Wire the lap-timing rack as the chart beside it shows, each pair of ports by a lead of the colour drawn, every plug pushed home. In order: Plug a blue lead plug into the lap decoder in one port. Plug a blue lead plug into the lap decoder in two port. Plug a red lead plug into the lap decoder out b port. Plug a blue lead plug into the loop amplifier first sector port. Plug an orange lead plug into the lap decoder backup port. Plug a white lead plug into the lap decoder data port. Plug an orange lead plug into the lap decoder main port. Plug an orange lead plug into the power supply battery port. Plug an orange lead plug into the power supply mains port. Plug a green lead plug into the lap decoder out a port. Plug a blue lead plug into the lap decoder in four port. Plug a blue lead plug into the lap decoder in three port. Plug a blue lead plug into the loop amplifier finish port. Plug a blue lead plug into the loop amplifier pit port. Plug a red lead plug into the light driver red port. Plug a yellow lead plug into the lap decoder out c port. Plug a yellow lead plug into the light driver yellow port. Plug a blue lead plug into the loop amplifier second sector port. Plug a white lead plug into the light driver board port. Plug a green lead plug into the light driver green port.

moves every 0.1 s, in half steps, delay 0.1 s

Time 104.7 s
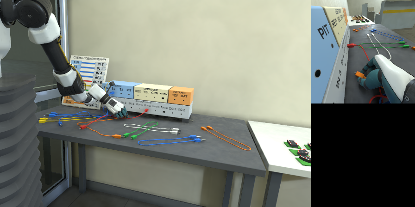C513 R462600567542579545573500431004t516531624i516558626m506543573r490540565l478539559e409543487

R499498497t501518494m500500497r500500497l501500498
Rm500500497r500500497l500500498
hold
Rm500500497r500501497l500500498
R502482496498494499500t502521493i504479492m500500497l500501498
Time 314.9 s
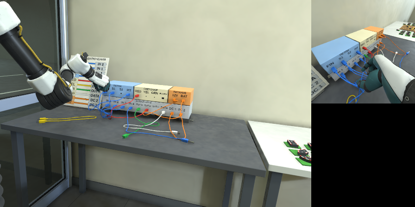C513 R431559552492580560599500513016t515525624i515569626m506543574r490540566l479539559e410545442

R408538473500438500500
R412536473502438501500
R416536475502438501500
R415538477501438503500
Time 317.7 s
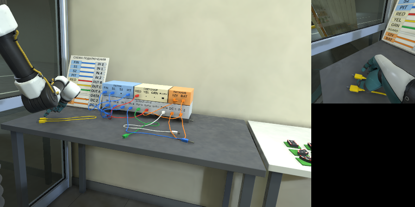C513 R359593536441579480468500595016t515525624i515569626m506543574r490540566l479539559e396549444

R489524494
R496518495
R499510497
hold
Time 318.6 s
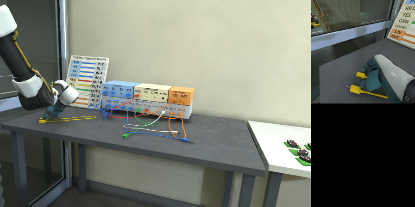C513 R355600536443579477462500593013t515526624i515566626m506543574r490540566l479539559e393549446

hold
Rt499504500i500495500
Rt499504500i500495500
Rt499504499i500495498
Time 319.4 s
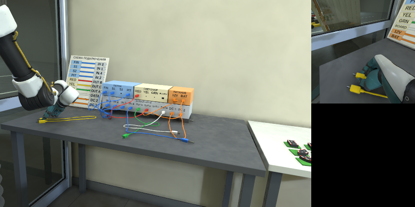C513 R355600536443579477462500593004t516531624i516557625m506543572r490540564l479539557e393549446

Rm500500497r500500497l500500498
Rm500500497l500500498
Rm500500497r500500497l500500498
R499490497t500508498i501492497m500500497l500501498
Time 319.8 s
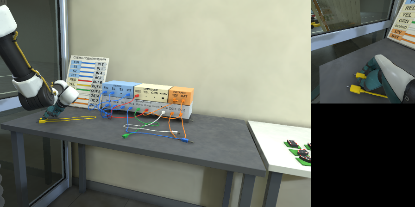C513 R355600536443579477462500593005t516531624i516557626m506543568r491540560l479540554e393549446

R507456495t500512497i501488496m500500497
R519420490i502488496m500500497r499501498l500501498
R537404481t501514496i502486495m500501498
R554408472t502517495i503483494m500501498l500501499
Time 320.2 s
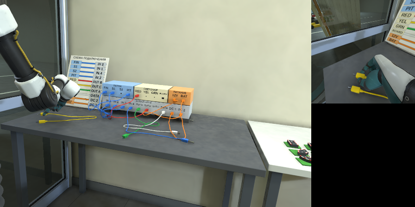C513 R358590535443579477463500593004t515531624i516557626m506544565r490541558l479541552e397549444

R569414464t502520493i503481492r500501499
R574422463499500502500t502522492i504479490
R577428462t503525491i505476489r500501499
R583432460t503527489i505474487r500501499
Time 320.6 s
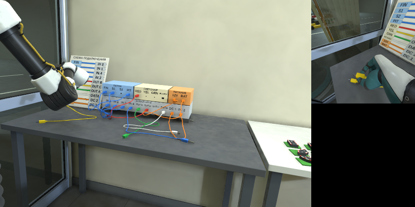C513 R373573528443579478463500593004t515531624i516556625m506545563r490542557l478542551e417544438

R590442460
R593456461r500501499
R585472468500500500500
R573480478500500496500
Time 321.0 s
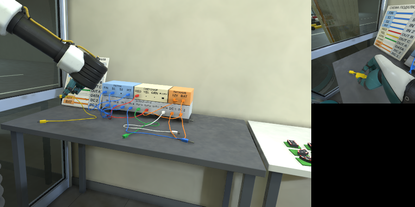C513 R392562519443579477463500593004t515532624i517556625m506545563r490543556l478542551e444522431

R550488495502500492500t503524491i504477489
R537492511502500492500t502515495i502485494m500501499l500500499
R552488517501500498500t502512497i502488496
R578478515498500504500
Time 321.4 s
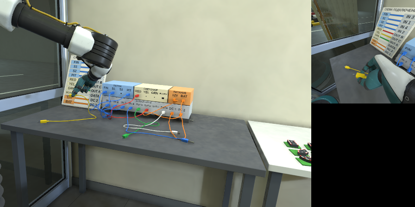C513 R403560519447582478463500593004t515532624i516557625m506545563r490543556l478542551e453505430

R596466511496500507500
R600458508495500509500
R583456501
R562460495500500500500t502514496i502486495
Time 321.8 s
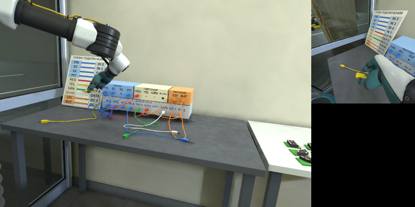C513 R423554521442578477463500593005t516531624i517557626m506546562r490543555l478542550e455497433

R532474492t502512496i502487495
hold
hold
Ri501488495
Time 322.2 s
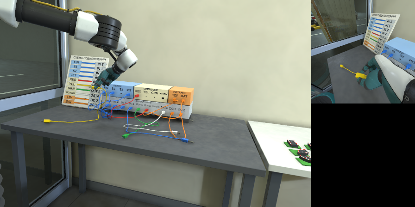C513 R429550521443579477463500593005t516531624i517557626m506546562r490543555l478542550e456491434

hold
B502498497
B510493488
B520486475
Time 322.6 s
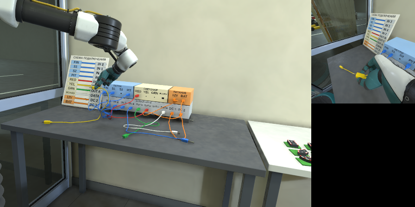C513 R430550520443579478464500593005t516531624i516557625m506546562r490543555l478542550e456491434

R502502505500500500500 B530479462
R502504510 B537473453
B542469446
B543467443
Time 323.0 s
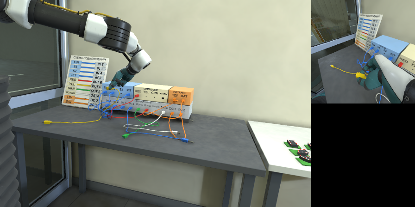C513 R451550523441579485475500597005t516531624i516557625m506546562r490543555l478542550e465492434

B543467444
B540470448
B534475456
B526481466
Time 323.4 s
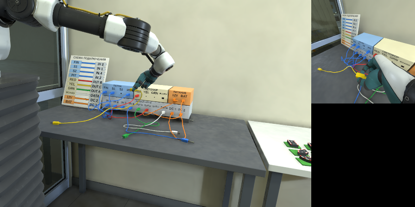C513 R477550524439579493489500599005t516531624i516557625m506546562r490543555l478542550e479491432

B516488480
hold
hold
hold
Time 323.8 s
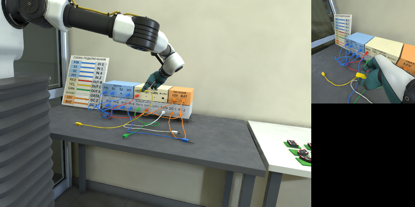C513 R489550523438579497496500600005t516531624i516557625m506546562r490543555l478542550e485489431

hold
hold
hold
hold
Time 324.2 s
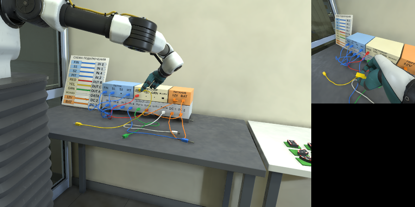C513 R488550522439579497496500600005t516531624i516557625m506546562r490543555l478542550e485491431

hold
hold
hold
R510504532499522497500
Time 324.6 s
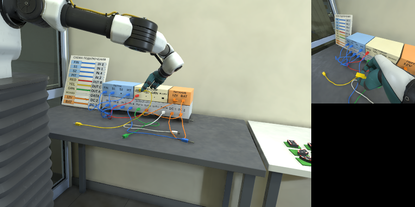C513 R488550522439579497496500600005t516531624i516557625m506546562r490543555l478542550e485491431

R525512568500546496500
R523518580500554496500t500515496i502487496
R516520577500554496500t501518494i503484494
R505520566498552495500t501521493i503481492
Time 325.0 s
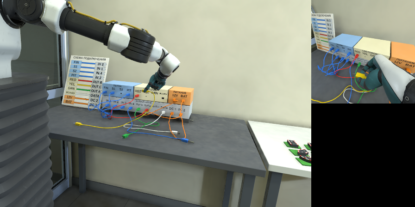C513 R493553535442580514525501597005t516532624i516557626m506546562r490543555l478542550e483499432

R501516553498550495500t502522492i504477490
R500516543498552495500t503525490i505475488
R499514531500554496500t503527489i505473487
R497512523500556496500
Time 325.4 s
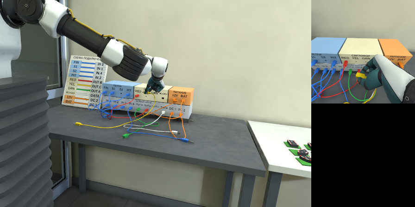C513 R494558547453582532557501582004t516532624i516557626m506546562r490543555l478542550e477514434

R496512512500558496500
R499512502499560497500
R504514493501562498500
R507514488501562498500
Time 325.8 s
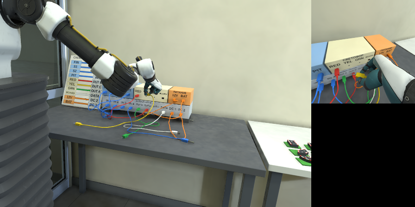C513 R496560549471583547586500552004t516532624i517557626m506546562r490543555l478542550e469527434

R510518485502562501500
R512522486504562502500
R514528491504562500500
R513534498504560500500
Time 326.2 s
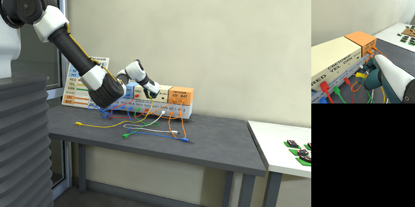C513 R499565546494582557599500510004t516532624i517557626m506546562r490543555l478542550e457539438

R510548510503554499500
R508564523501548498500
R505580532499530497500
R504586534498514499500
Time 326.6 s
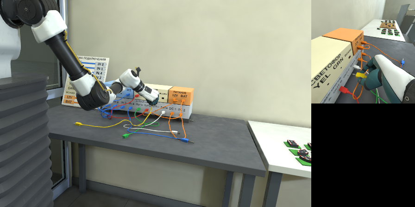C513 R503576550515581557597500475004t516533624i517557626m506546562r490543555l478542550e442547452

R503558520
R499520506
Rt503527489i505471486
Rt501520493i503478491
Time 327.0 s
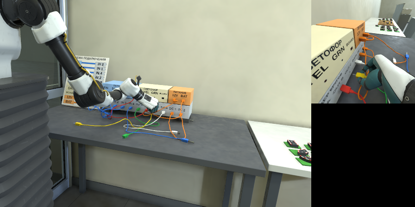C513 R504587553517581556596500472004t516532624i517557626m506546562r490543555l478542550e437547461

Rt501512497i502485495
hold
R501496498
Rt501514496i502486495
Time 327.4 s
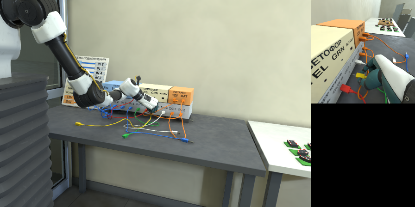C513 R503586553517581556596500471005t515531624i516557626m506546562r490543555l478542550e437547461

R501496498
hold
hold
hold
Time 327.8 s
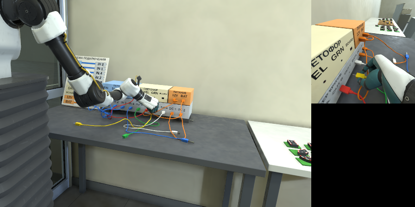C513 R504587553517581556596500471005t515531624i516557626m506546562r490543555l478542550e437547461

hold
R503498506505504498500
R509502514508508498500
R506502514
R502498513
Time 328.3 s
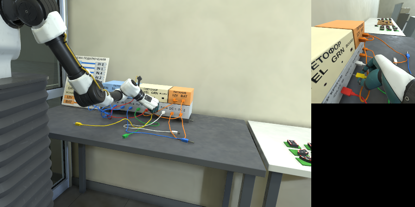C513 R505587555519580558595500469005t515531624i516557626m506546562r490543555l478542550e436547463

R502496510
R501496507
R499494506501506498500
R496494507501512498500
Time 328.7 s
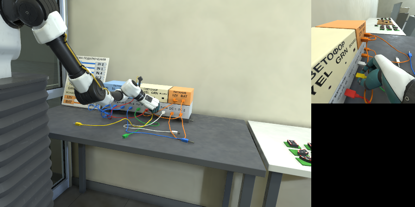C513 R506587557520579558595500468005t515531624i516557626m506546562r490543555l478542550e436545466

R496496507500510500500t502516495i503485494
Rt503519494i504482493
Rt504521493i504479491
Rt504523492i502476489
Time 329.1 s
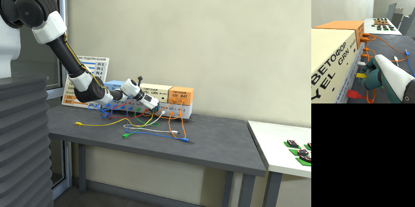C513 R506587558523579556593499462005t514532624i517557626m506546562r490543555l478542550e435545469

Rt504525490i503473487
Rt506530487i506469484
R495498502502506501500t506531486i506468483
R492498502502514501500t506531486
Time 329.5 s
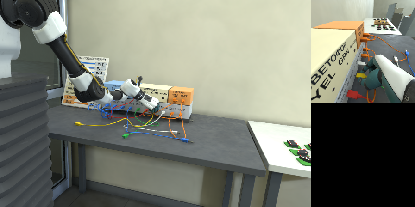C513 R506587558523579556593500462004t514533624i516557626m506546562r490543555l478542550e435544469

R494498508500518500500
R496498512500518500500
R498498517500516500500
R498498517500516500500
